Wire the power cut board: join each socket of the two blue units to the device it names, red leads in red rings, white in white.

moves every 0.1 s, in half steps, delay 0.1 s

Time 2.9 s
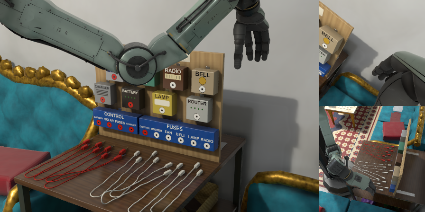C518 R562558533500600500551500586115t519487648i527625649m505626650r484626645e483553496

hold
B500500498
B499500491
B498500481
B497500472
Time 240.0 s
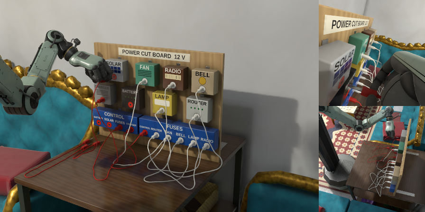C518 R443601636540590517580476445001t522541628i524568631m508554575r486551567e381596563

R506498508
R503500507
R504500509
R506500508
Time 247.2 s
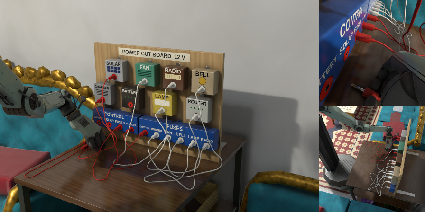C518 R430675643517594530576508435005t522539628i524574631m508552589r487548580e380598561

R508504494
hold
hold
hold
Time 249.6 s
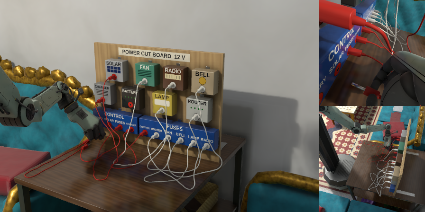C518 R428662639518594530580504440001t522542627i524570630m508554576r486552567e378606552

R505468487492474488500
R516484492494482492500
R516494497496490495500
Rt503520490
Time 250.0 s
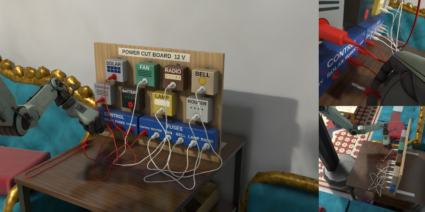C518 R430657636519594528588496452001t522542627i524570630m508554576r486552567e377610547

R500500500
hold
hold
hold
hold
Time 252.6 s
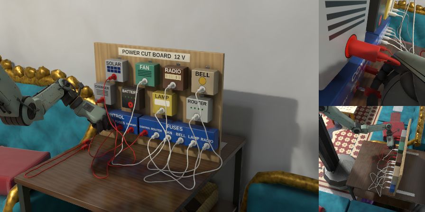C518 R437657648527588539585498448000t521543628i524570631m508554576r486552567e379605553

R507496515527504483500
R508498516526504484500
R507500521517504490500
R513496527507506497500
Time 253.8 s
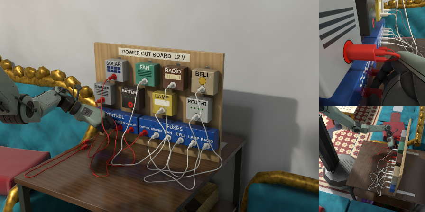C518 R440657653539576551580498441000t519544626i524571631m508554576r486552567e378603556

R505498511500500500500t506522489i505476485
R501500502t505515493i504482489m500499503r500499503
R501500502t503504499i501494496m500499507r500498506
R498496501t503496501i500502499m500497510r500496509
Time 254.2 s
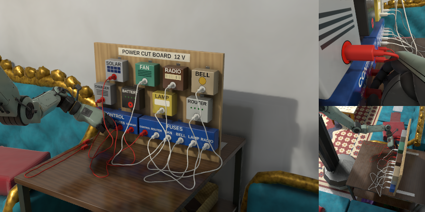C518 R440657653540576551580498440000t520543627i524571631m508553579r487551570e378604555

R492478488t503495502i500503500m500498509r500499509
R482460471i500502499m499500507r500499509
R469462448498500501500r500500505
R462472434498500501500r500500501
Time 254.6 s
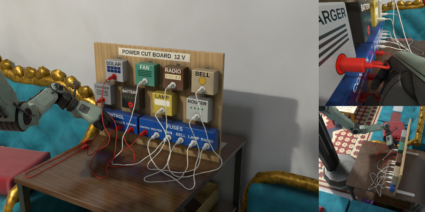C518 R436650647539577551581498441005t523539629i524574630m508552589r487548581e376610548

R458484425495500503500r500500499
R453494418491498504500t500501500
R449500414489498505500
R448502412489498505500
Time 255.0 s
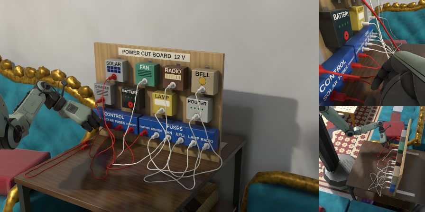C518 R425648629536580548582498442005t523539629i524574630m508552589r487548580e371619532

R448504412488498508500
R447508414488498508500t499500500
R443526438485498507500
R438552471485496507500
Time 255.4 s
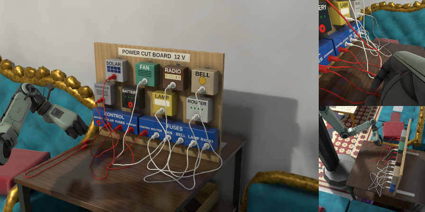C518 R413650612531585542583497444005t522539629i524574630m507552589r487548580e368624518

R450566510486496509500
R472564544485498509500
R502544570486498509500
R532518582488496508500
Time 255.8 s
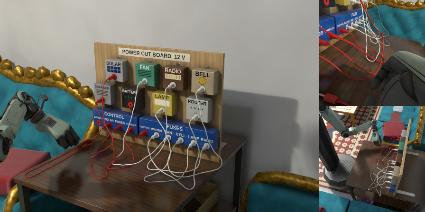C518 R406663620525591533584496446005t522539629i524574630m507552589r487548580e367620528

R535502561492496506500
R518496525
R504498503
hold
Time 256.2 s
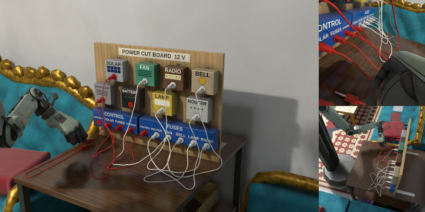C518 R411664628522593530585496448005t522539629i524574630m507552589r487548580e369616537

hold
hold
R502500504
R513504523
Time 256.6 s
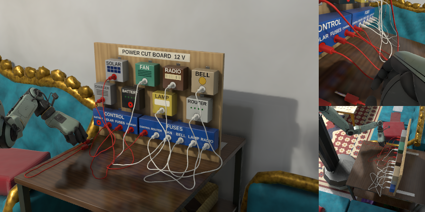C518 R411664628522593530585497448005t522539629i524574630m507552589r487548580e369616537

R526512541
R521524536
R511534519
R503538507
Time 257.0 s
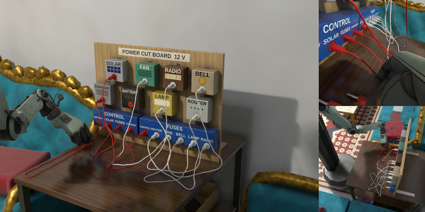C518 R415669635522593530585496448005t522539629i524574630m507552589r487548580e370612545

R500538500
R499532498
R500522500
hold
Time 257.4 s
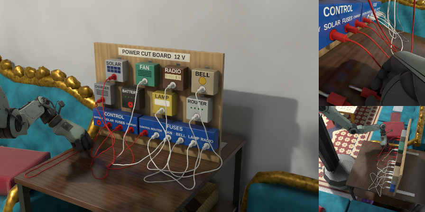C518 R415676635523593530585496448005t522539629i524574630m507552589r487548580e370611546

R500502500
hold
hold
Rt500499500
Rt500503500i500497500
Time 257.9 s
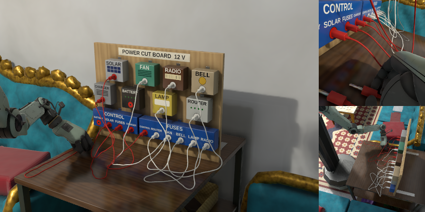C518 R415676635522593531585497448005t522540629i524574630m507552589r487548580e370611546

Rt500504500i500495500
hold
Rt500502499i500497499
Rt501511495i502489494m500500497r500500497
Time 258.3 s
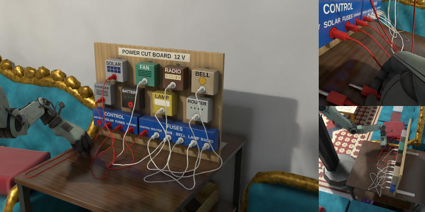C518 R415676635522593531585497448002t522541629i524572631m508552589r487548580e370611546

Rt502518490i504482489m501500496r500500496
Rt502516492i503484491
Rt501511495i502489495m500500496r500500497
Rt501509496i502491496m500500496r500500497
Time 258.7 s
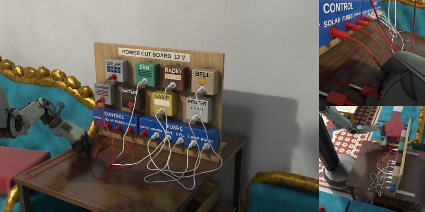C518 R415676635522593530585497448000t522543628i524570630m508552585r487549576e370611546

Rm500500496r500500497
Rm500500496r500501497
Rm500500496r500501497
hold
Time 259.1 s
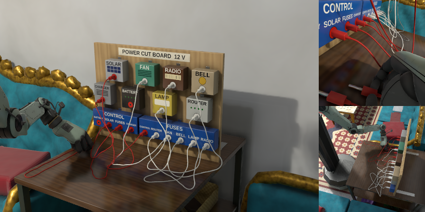C518 R415676635522593530585497448000t522543628i525571630m508552579r487549572e371611546

Rm500501497r500501497
hold
hold
R499482498m500501499r500501498
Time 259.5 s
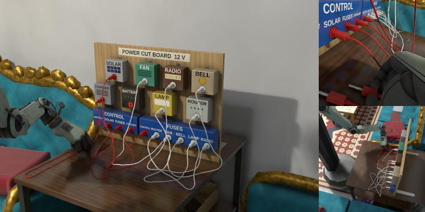C518 R415676635522593530585497448000t522543628i525571630m508553577r487550569e370611546

R497462493
R490442483
R484428470502500499500t502511495i502488494r500501500
R480422461504500498500t502514494i502486493
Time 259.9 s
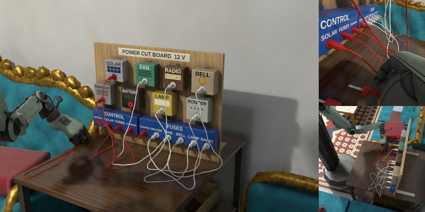C518 R413664631522592531585497448001t522543628i525571630m508554576r487551567e370615540

R478424453505500496500t502517492i502484491
R481420449506500495500t502519490i503482489
R490414450506502495500t503520488i504480488
R494410450506502495500
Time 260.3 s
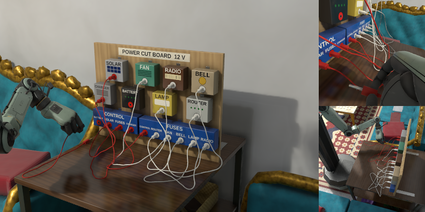C518 R409646621525590536585497448000t522543628i525571631m508554576r486552568e368620530

R497410451506500495500
R510412451506500495500
R526416451506502495500
R551432454
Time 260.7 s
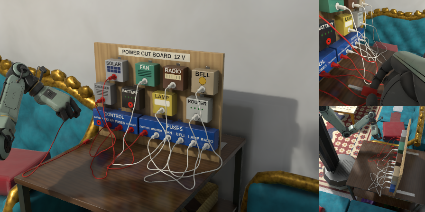C518 R412626610528587541585497447000t522543628i525570631m508554576r486552568e368622525

R575452456
R590464460
R593468463
R593470463t503518490i503482489
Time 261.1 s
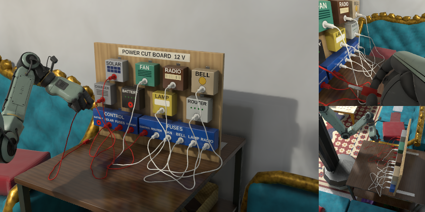C518 R430617601528587541585497447000t522543628i525570631m508554576r486552568e374622523

R593472468t503520489i503480488
R588486499498502492500
R580504535494506483500
R564520563491508480500
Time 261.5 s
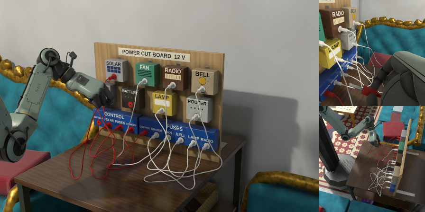C518 R450614600533586538584492446000t522543628i524570631m508554576r486552568e380620526

R546528580490510478500
R528536575490508483500
R511542561488504492500
R499546549486500502500
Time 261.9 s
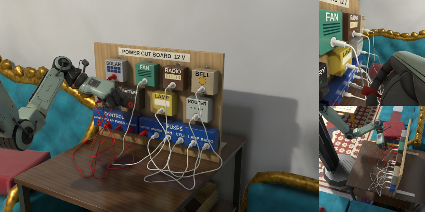C518 R457622614544585528579478443000t522543628i524570631m508554576r486552568e383615537

R492548539485500507500
R491536524487500506500
hold
hold
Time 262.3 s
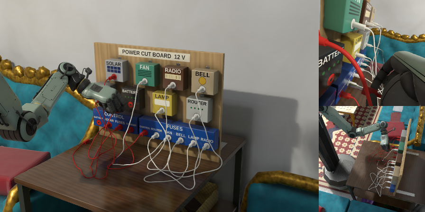C518 R456629620541589520580476445000t522543628i524570631m508554576r486552568e383612542

Rt502517491i503483491m500500499r500500499
Rt502513494i503487493m500501498r500501498
Rt501510496i499490495m500500498
Rt502510495m500500499r499500500
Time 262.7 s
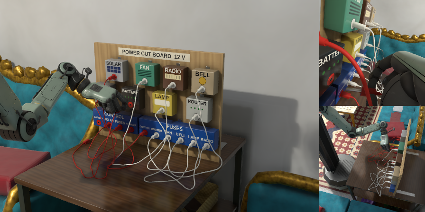C518 R456629620541589521580476445001t522543629i527570631m508555574r486553566e383612542

Rm500499501r500499501
hold
R500500500
hold
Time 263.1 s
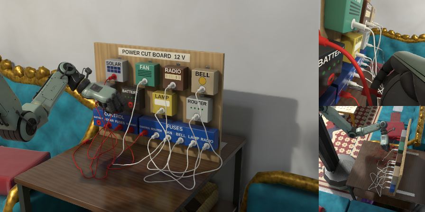C518 R456629620541589521580476445000t522543629i524570631m508554575r486552567e383612542

hold
R509500514
R517500527499498503500
R519500531497498504500
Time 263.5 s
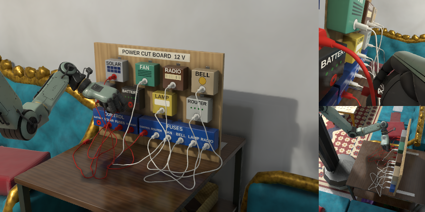C518 R458629623540589521580476445000t522543629i524570631m508554575r486552567e384610545

R518500529t502511495i502488494
R512500521t502510495i502489495
R505498511
R503498507
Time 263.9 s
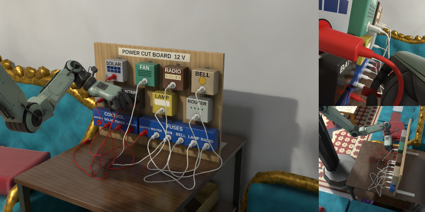C518 R460629627540590520581476446000t522543629i524570631m508554575r486552567e386607549

R506500508
R506500508
R503500507
R502500504
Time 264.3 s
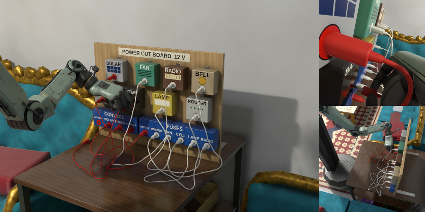C518 R462629629540590520581476446000t522543628i524570631m508554575r486552567e387606551

hold
hold
R503500505511502495500t501511495i502489494
R503500512521504488500i502488494
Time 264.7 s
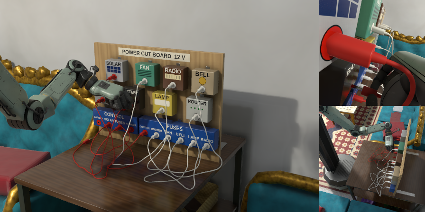C518 R462629630541588523580477444000t522543628i524570631m508554575r486552567e387606550

R503498512525504486500t502512495
R506498513525506486500t503513494i503487493
R507498515526506486500t503515492i503485491
R508500518525504486500t504518491i504483490
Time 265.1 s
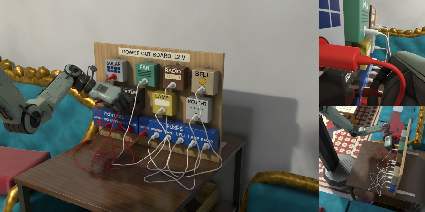C518 R463628633551578537575480437000t521543628i524571631m508554575r486552567e385609547

R511502519514506491500t505520489i504480488
R513500523505508497500t505522488i505479487
R515500528502506499500t506524486i505477485
R517500527500506500500
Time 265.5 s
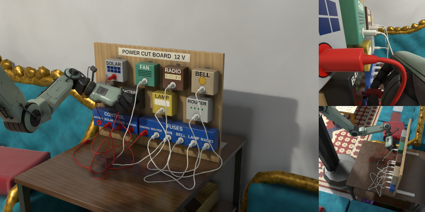C518 R465629636556573539571481432000t518544628i524571631m508554575r486552567e386606550

R512498521
hold
hold
hold
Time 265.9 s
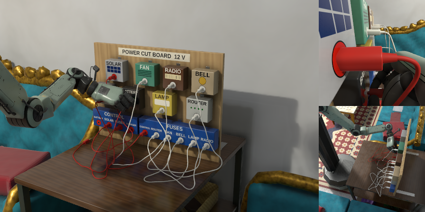C518 R466629638556573538570481431000t518544628i525570631m508554575r486552567e387604553

hold
hold
R505496511
R505494511
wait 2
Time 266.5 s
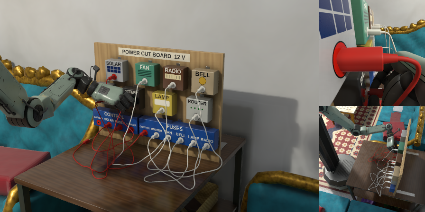C518 R466629638556573538570481431000t518544628i525570631m508554575r486552567e387604553

hold
R502490510
R502488510
hold
